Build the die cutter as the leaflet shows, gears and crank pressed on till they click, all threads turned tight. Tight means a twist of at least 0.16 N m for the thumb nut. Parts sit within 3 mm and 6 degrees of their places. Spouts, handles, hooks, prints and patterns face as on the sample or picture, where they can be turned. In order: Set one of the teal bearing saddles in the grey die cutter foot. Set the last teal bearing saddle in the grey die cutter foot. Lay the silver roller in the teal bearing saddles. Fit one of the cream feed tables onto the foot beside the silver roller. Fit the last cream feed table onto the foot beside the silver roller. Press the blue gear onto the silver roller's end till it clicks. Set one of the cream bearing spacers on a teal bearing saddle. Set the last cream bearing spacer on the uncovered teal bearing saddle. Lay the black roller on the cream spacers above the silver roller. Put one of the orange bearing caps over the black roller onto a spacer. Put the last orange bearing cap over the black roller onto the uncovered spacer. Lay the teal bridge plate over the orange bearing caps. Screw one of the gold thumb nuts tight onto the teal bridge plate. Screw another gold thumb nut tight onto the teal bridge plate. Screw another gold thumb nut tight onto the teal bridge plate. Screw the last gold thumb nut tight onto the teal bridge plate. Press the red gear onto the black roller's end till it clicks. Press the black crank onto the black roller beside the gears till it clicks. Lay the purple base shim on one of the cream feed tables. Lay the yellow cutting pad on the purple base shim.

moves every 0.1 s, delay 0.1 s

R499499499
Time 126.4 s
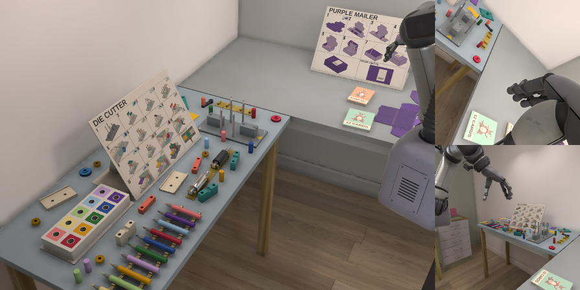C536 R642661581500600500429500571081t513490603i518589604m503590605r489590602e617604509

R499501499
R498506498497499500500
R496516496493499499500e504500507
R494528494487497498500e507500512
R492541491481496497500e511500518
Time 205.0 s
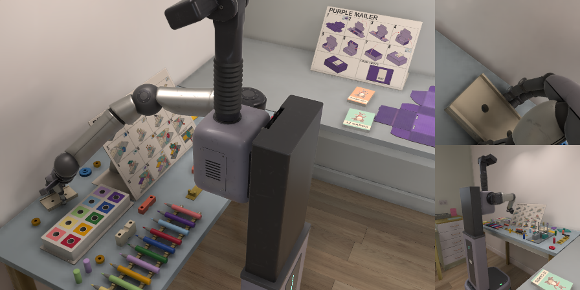C536 R373747522500600500430500572051t513506605i520570605m506571605r492534550e450666534

R501485499r500501498
R507474497
R517463491
R530456484
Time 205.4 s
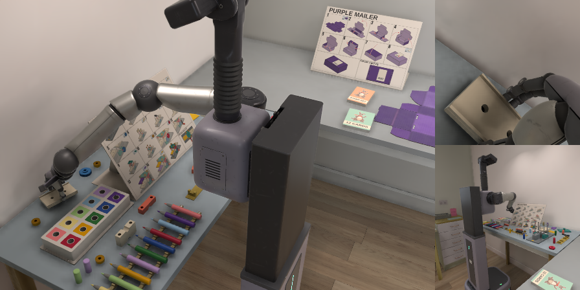C536 R374743521500600500430500572051t513506605i520570605m506571605r492535548e450664536

R543452477r500501499
R552453473e516448512
R557454470e518452510
R556458471e518459507
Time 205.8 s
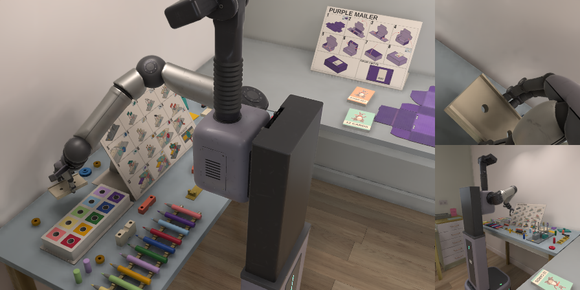C536 R388727514499600500430500572051t513506605i520570605m506571605r492536547e454647540

R553463472
R545473476
R536484481
R524493487
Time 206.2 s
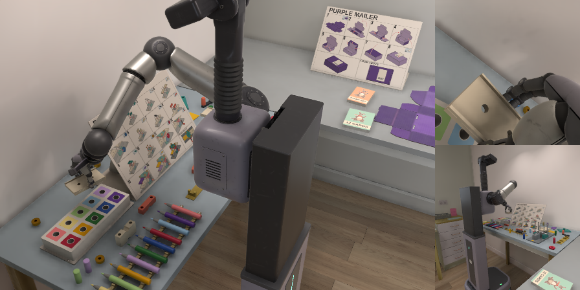C536 R404716505499600500430499572051t513506605i520570605m506570605r492536547e459634541

hold
hold
hold
hold
hold
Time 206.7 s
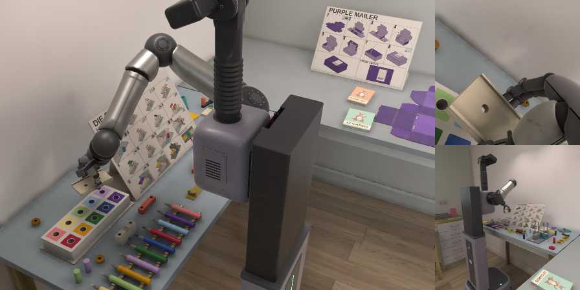C536 R409715503500600500430500572051t513506605i520570605m506571605r492536547e461632540

hold
B496495500
B489487500
B481477500
B474469500
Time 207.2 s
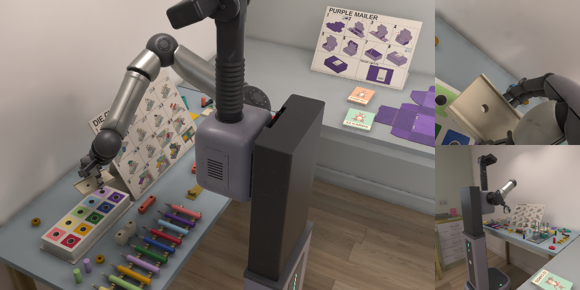C536 R412716504501600500430500572051t513506605i520570605m506571605r492536547e463632541

B468461500
B463454500
B459449500
B457447500
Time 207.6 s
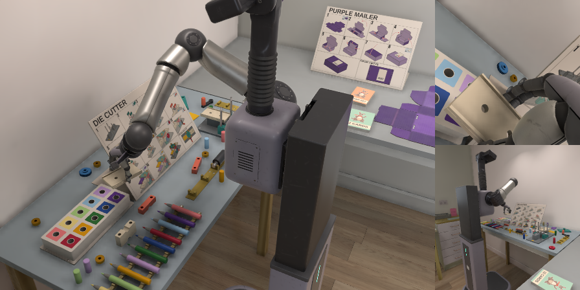C536 R432715513500600500430500572051t513506605i520570605m506571605r492536547e481632549

B456446500
B456447500
B458449500
B461453500
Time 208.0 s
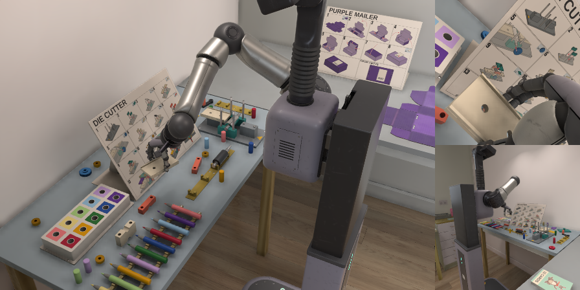C536 R458715524500600500430500572051t513506605i520570605m506571605r492536547e507632560

B466459500
B472466500
B479475500
B487484500
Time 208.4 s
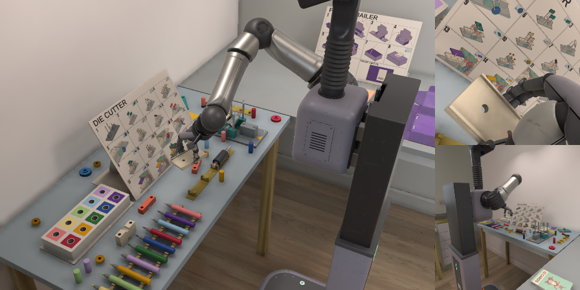C536 R477715532500600500430500572051t513506605i520570605m506570605r492536547e528632569

B495493500
hold
hold
hold
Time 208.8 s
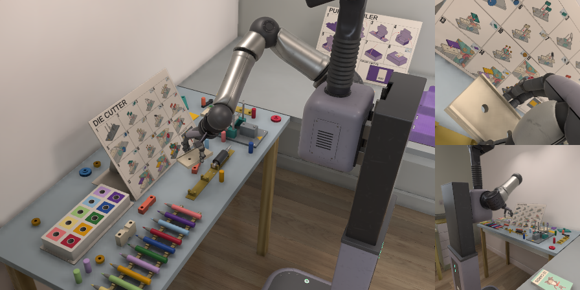C536 R481715534500600500430500572051t513506605i520570605m506571605r492536547e533632571

hold
hold
R502490502500499500500
R503479504500498500500
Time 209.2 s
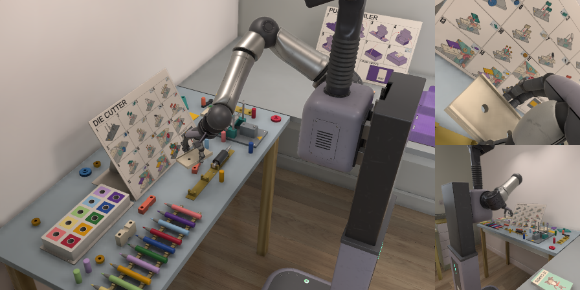C536 R481715534500600500430500572051t513506605i520570605m506571605r492536547e533632571

R506462509500495500500
R510449514500493500500e529475524
R515439521500490500500e540473534
R520435529500488500500e549476542
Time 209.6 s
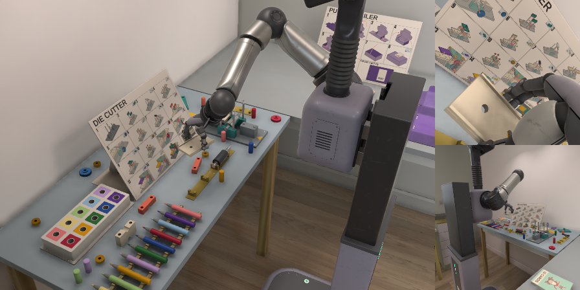C536 R483703537500600500426500568051t513506605i520570605m506570605r492536547e538626575

R525438538500485500500e558481550
R530445546500483500500e565491556
R535458554500480500500e572505560
R539471560501478500500e578521562
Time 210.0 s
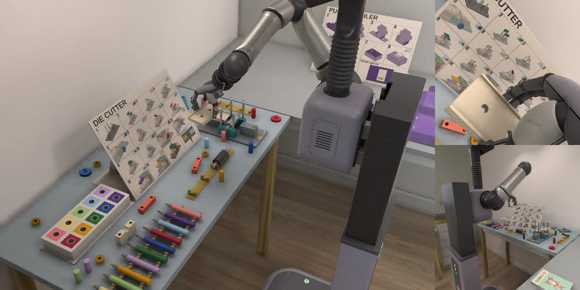C536 R491683550500600500416500554051t513506605i520570605m506570605r492536547e556619591

R541486563501475500500
R542499564501472500500
R541512563500470500500
R540523561500468499500
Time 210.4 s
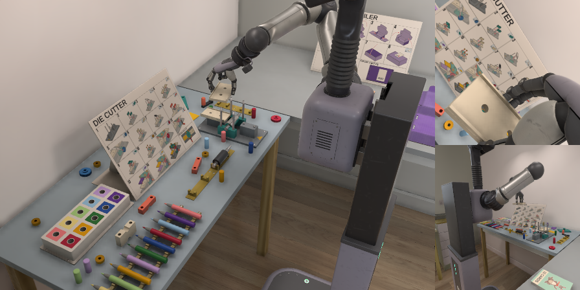C536 R504678571499600500404499527051t513506605i520570605m506570605r492536547e582629611

R538534558500465499500
R535543553501463500500
R530549548501462500500
R527553542501461501500
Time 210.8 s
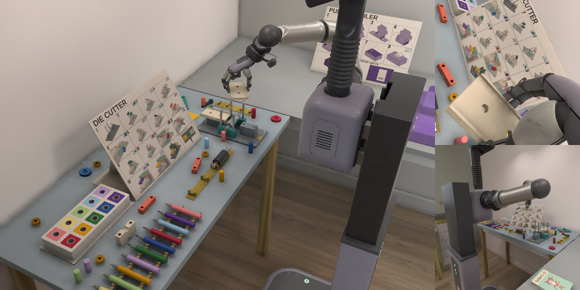C536 R517690591500600499401500488051t513506605i520570605m506570605r492536547e607653620

R522556535501460500500
R518557529501460500500
R515557524501460500500
R512555519501461500500
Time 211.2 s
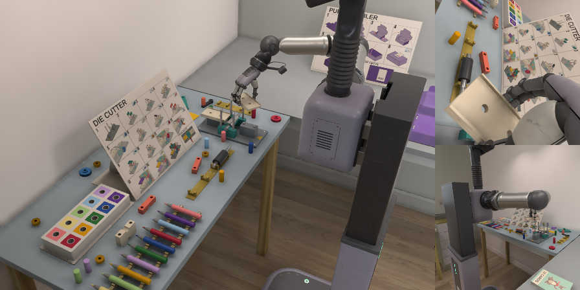C536 R524708603500600499416500446051t513506605i520570605m506570605r492536547e616665618

R509550514501464501500
R506543510501469501500
R504533507500476501500
R503523504500483500500
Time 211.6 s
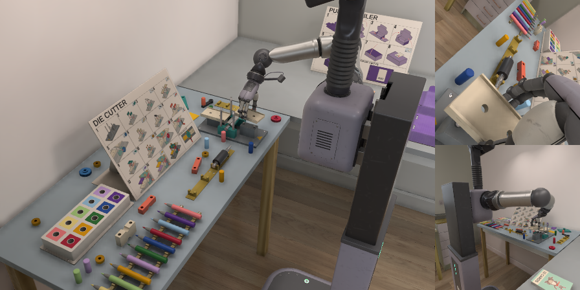C536 R527724607500600499441499419051t513506605i520570605m506570605r492536547e610663620

R501512502
R501505500501496500500
hold
hold
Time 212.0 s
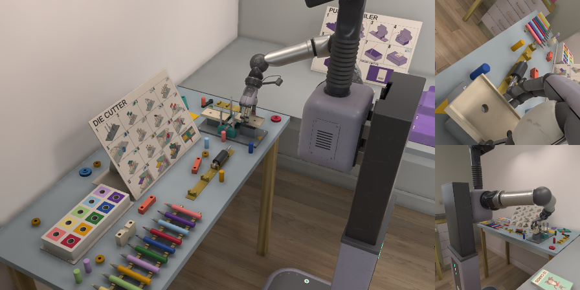C536 R528730609500600499453499412051t513506605i520570605m506570605r492536547e605662621

Rt502519498i500491500m499492499
hold
R499499499
hold
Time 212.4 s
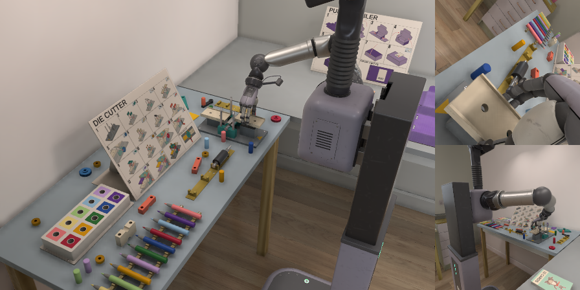C536 R528730609500600500454500411051t513507605i520571606m505571605r492536547e605662621

R500501499
R500503500
R501505500501500499500
R501506499
R501506499
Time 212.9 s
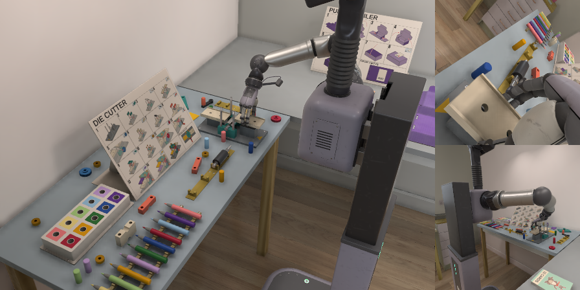C536 R528731609500600500454500411051t514507605i520571606m505571605r492536547e605662622

R500506499
R500506499t500518498
R500506499
R500506499
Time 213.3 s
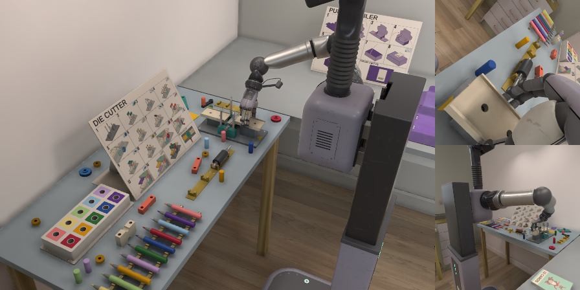C536 R528733609501600500454501411051t513507605i520571606m505571605r492536547e604662622

R500506499
hold
hold
hold
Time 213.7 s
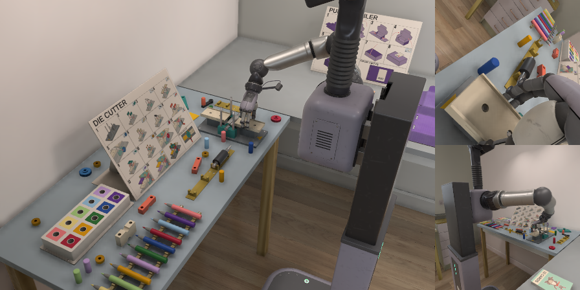C536 R528735609501600500454501411051t513507605i520571606m505571605r492536547e603662622

Rt500509500i500495500m500496500
Rt501500500i500499500m500499500
Rt500499500i500502500m500501500
Rt500498500i500503500m500503500
Rt500497500i500504500m500504500
Rt500495500i500505500m500506500r500499502
Rt500496500r500499504
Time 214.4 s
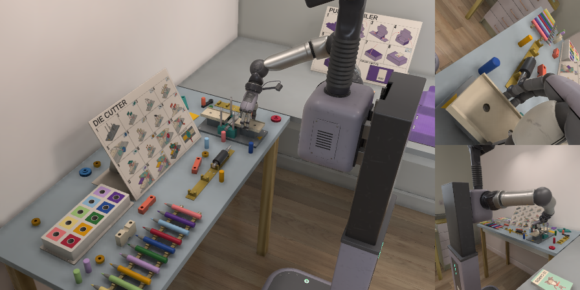C536 R529735609501600500454501411059t513503605i520575606m505575605r492536547e603662622

Rt500498500r500498505
R499495499r500499505
R499487499r500499504
R502477498t500504500i500496500m500495500r500500503
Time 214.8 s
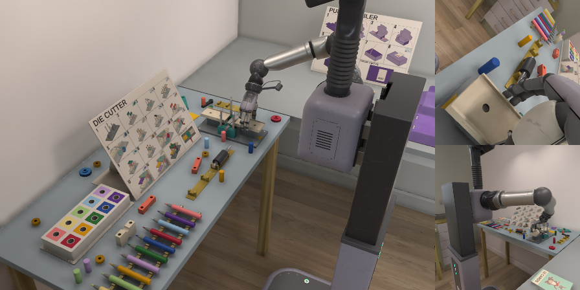C536 R528735609501600501454501411065t513500605i520578606m505578605r492534553e603662622

R507468496
R515464491t500504500i500496500m500495500
R524466486t500504500i500496500m500495500
R528475484t500504500i500496500
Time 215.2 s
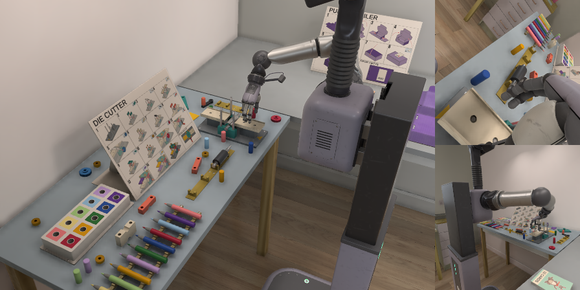C536 R531725607500600501454501411057t513504605i520573606m505573605r492534555e609663621

R525487486t500504500
R517496490i500499500m500498500
R509500494t500508500i500496500m500495500r500500498
Rt500502500i500499500m500498500r500501500
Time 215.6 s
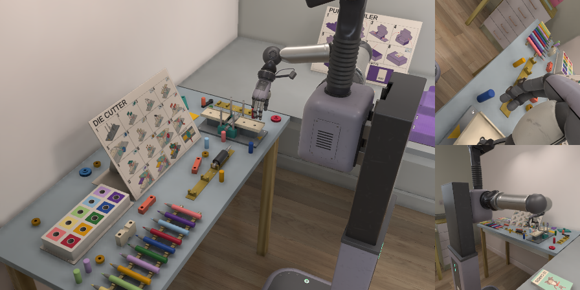C536 R539720603500600501454501411049t513508605i520570606m505569605r492534555e619669617

Rt500499500m500501500r500500501
Rr500500501
Ri500501500
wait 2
R499500499
R498500499
hold
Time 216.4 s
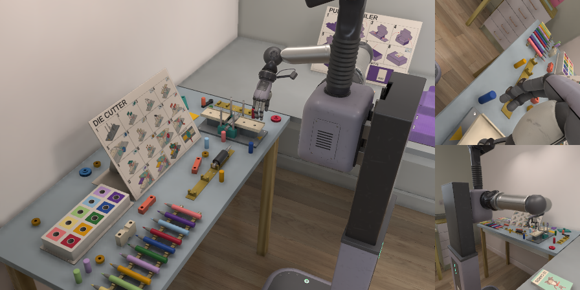C536 R540720603501600500454501411048t513509605i520569606m505569605r492534555e620670617

hold
hold
B501501501
B503505505
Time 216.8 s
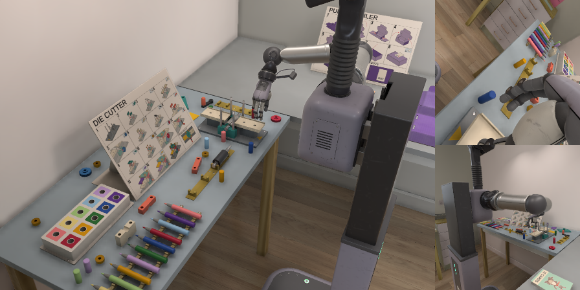C536 R539720603501600500454501411048t513509605i520569606m505569605r492534555e620670617

B506513512
B510523522
B515532531
B519541539
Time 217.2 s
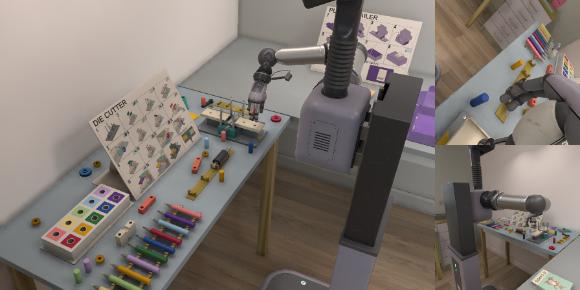C536 R533720599500600500456500410048t513509605i520569606m505569605r492534555e612670615

B522549546
B524555553
B526560558
B527564562
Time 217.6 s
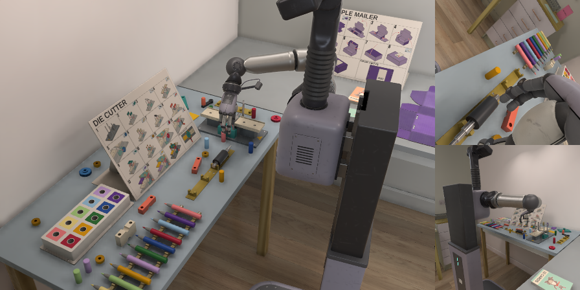C536 R509720581500600500466501406048t513509605i520569606m505569605r492534555e583670604

B528567564
B529567564
B528566563
B527563561
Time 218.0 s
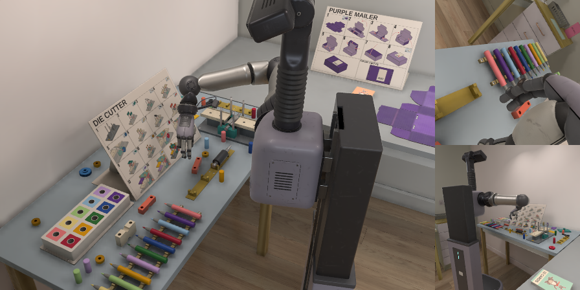C536 R472720542501600501486501401048t513509605i520569606m505569605r492534555e544670582

R501500500500501500500 B525559557
B524554552
B521548546
R502499500500500500500 B518540538
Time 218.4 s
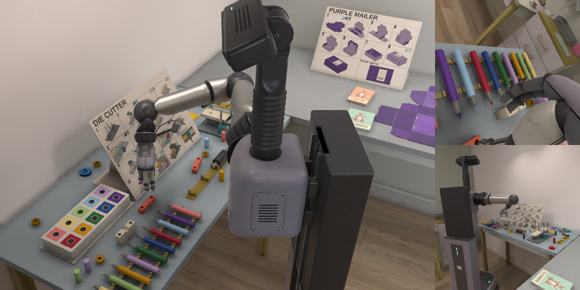C536 R448721505501600501501501400048t513509605i520569606m505569605r492534555e513670556

B514530530
B510521521
B505511512
R501499501
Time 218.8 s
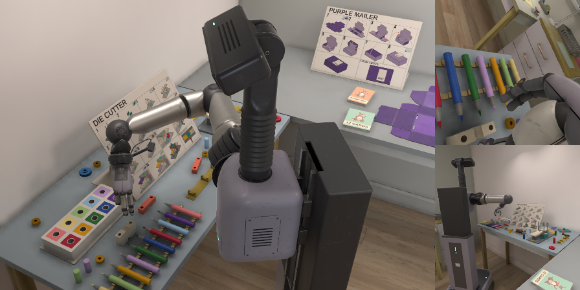C536 R438720483501600501511501401048t513509605i520569606m505569605r492534555e497670540

hold
hold
hold
hold
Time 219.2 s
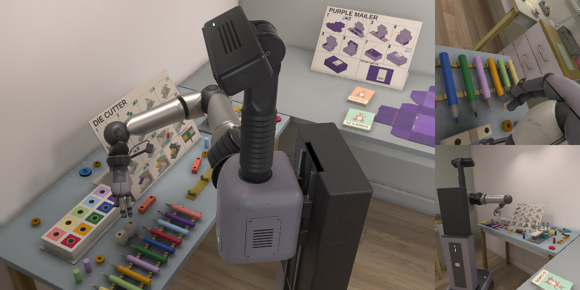C536 R437720482501600501511501401048t513509605i520569606m505569605r492534555e496670539

hold
hold
hold
Ri500501500
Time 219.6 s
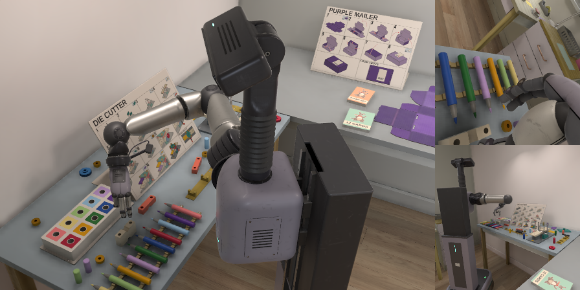C536 R437720482501600501511501401048t513509605i520569606m505569605r492534555e496670539

Rt500495501i498506501m500492498
Rt500488500i496513500m499475483
Rt500485499i495513499m500470467
Rt500486498i495512498m501478465
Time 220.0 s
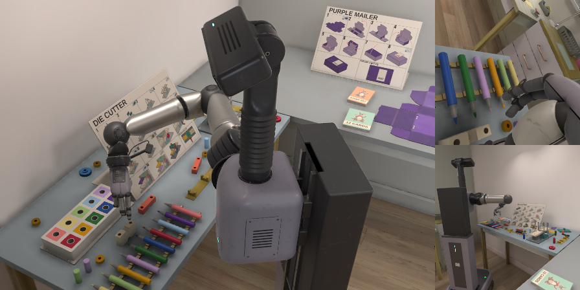C536 R437720482501600501511501401051t513501605i517579606m504551595r492534555e496670539

hold
Ri498504499
Rm500500495
hold
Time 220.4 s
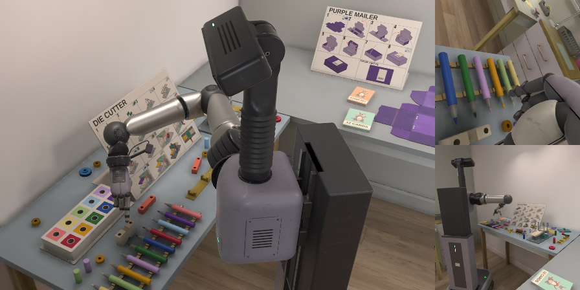C536 R437720482501600501511501401060t513490603i513589604m505536566r492534555e496670539

R498499502500502501500t500508501i500492501
R493498507500506502500t500511501i500489501m500500499
R485497514500513504500t500514501i500488501
R477497522500520507500t500512500i500489500
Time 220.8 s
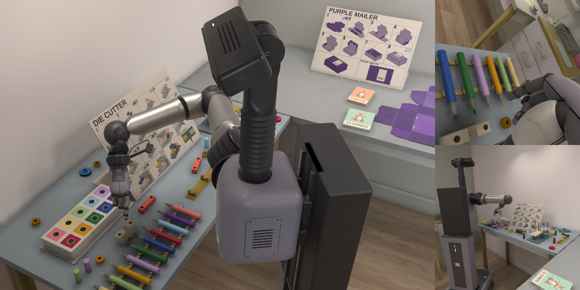C536 R436720483499600501508501400047t513499605i513579605m505536563r492534555e497670539

R470499528501527509500t500505500i500494500
R467500533502533511500t500505500i500495500
R465501534503536512500t500505500i500496500
R465502534504538512500t500502500i500498500
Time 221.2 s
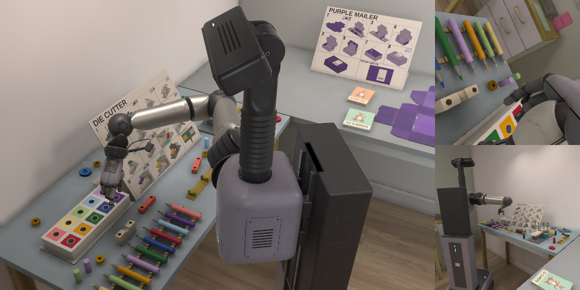C536 R426720493490599504477501403033t513508605i513571605m505536563r492534555e501674539

R466503533506538512500t500503500i500495500
R467503532507539511500t500499500i500501500
R468503531508538510500
R469504530509538510500
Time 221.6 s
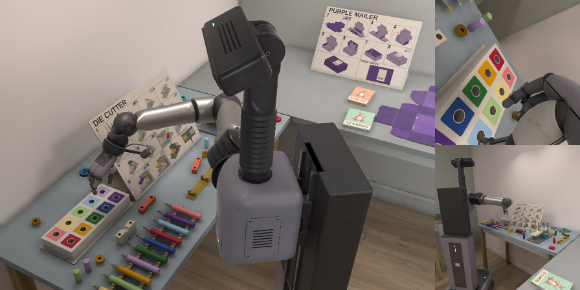C536 R414721505482597516437501422030t513510605i513568605m505536563r492534555e505677539

R470505530511538509500
R470505530512539508500
R470506531512539506500
R469507532513539504500
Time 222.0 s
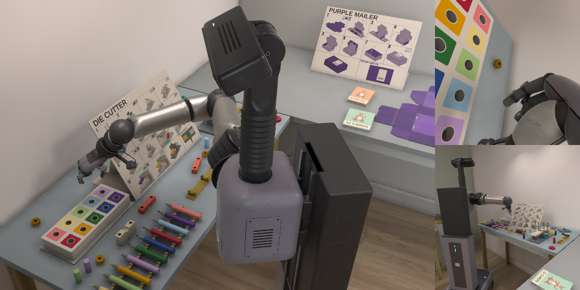C536 R404723516484592535410501457031t513509605i513570605m505536563r492534555e501673539

R470508535513539503500
R470508537514539502500
R471509539514538501500
R472511542514538499500
